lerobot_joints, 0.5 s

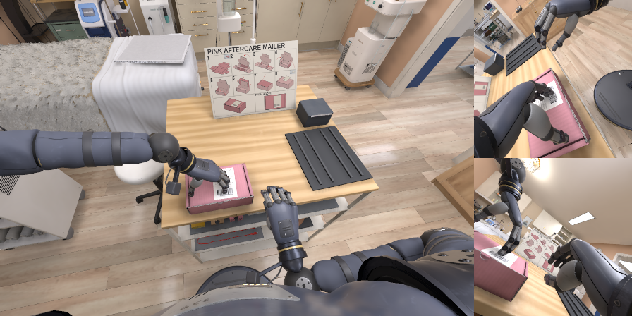R joints 16 47 -97 130 99 91 -81, 339 -127 1001, 82 3 -57, 57 3 82, 22, tips 15 28 124, 21 65 126, 4 66 125, -13 66 121, -28 68 109. L joints 85 35 -111 110 89 -41 -13, 402 43 968, -9 13 -99, -7 99 13, 91, tips 15 5 124, 21 -99 125, 4 -103 127, -12 -99 121, -28 -98 105. Torso joints 821. Base. Head -8 54. Camera 122 -9 1523, 58 -8 -81, -14 -99 0
{"right_j1.pos": 16.0, "right_j2.pos": 47.5, "right_j3.pos": -96.9, "right_j4.pos": 129.8, "right_j5.pos": 98.9, "right_j6.pos": 91.0, "right_j7.pos": -81.5, "right_grip.pos": 23, "right_thumb_x.pos": 15.0, "right_thumb_y.pos": 28.4, "right_thumb_z.pos": 124.3, "right_index_x.pos": 21.2, "right_index_y.pos": 64.9, "right_index_z.pos": 125.8, "right_middle_x.pos": 3.9, "right_middle_y.pos": 65.5, "right_middle_z.pos": 125.2, "right_ring_x.pos": -12.6, "right_ring_y.pos": 65.8, "right_ring_z.pos": 121.4, "right_little_x.pos": -27.8, "right_little_y.pos": 67.7, "right_little_z.pos": 109.2, "left_j1.pos": 84.5, "left_j2.pos": 35.2, "left_j3.pos": -110.9, "left_j4.pos": 109.9, "left_j5.pos": 88.5, "left_j6.pos": -41.2, "left_j7.pos": -13.2, "left_grip.pos": 94, "left_thumb_x.pos": 15.1, "left_thumb_y.pos": 4.9, "left_thumb_z.pos": 124.1, "left_index_x.pos": 21.3, "left_index_y.pos": -98.5, "left_index_z.pos": 125.0, "left_middle_x.pos": 4.0, "left_middle_y.pos": -102.9, "left_middle_z.pos": 126.8, "left_ring_x.pos": -12.2, "left_ring_y.pos": -98.9, "left_ring_z.pos": 121.0, "left_little_x.pos": -27.8, "left_little_y.pos": -98.4, "left_little_z.pos": 105.5, "t1.pos": 821.1, "forward.pos": 0.0, "left.pos": 0.0, "turn_left.pos": 0.0, "pan.pos": -8.1, "tilt.pos": 54.1}

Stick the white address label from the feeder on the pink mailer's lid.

{"right_j1.pos": 16.0, "right_j2.pos": 47.5, "right_j3.pos": -96.8, "right_j4.pos": 129.7, "right_j5.pos": 99.0, "right_j6.pos": 90.9, "right_j7.pos": -81.4, "right_grip.pos": 23, "right_thumb_x.pos": 14.8, "right_thumb_y.pos": 28.7, "right_thumb_z.pos": 124.4, "right_index_x.pos": 21.2, "right_index_y.pos": 64.9, "right_index_z.pos": 125.8, "right_middle_x.pos": 3.9, "right_middle_y.pos": 65.3, "right_middle_z.pos": 125.2, "right_ring_x.pos": -12.4, "right_ring_y.pos": 65.0, "right_ring_z.pos": 121.3, "right_little_x.pos": -27.8, "right_little_y.pos": 67.7, "right_little_z.pos": 109.2, "left_j1.pos": 83.8, "left_j2.pos": 34.1, "left_j3.pos": -111.6, "left_j4.pos": 110.9, "left_j5.pos": 85.7, "left_j6.pos": -41.4, "left_j7.pos": -9.8, "left_grip.pos": 93, "left_thumb_x.pos": 15.3, "left_thumb_y.pos": 4.5, "left_thumb_z.pos": 124.9, "left_index_x.pos": 21.3, "left_index_y.pos": -98.7, "left_index_z.pos": 124.9, "left_middle_x.pos": 4.1, "left_middle_y.pos": -99.4, "left_middle_z.pos": 124.8, "left_ring_x.pos": -12.2, "left_ring_y.pos": -99.0, "left_ring_z.pos": 121.0, "left_little_x.pos": -27.8, "left_little_y.pos": -98.8, "left_little_z.pos": 105.1, "t1.pos": 821.4, "forward.pos": 0.0, "left.pos": 0.0, "turn_left.pos": 0.0, "pan.pos": -8.1, "tilt.pos": 54.1}
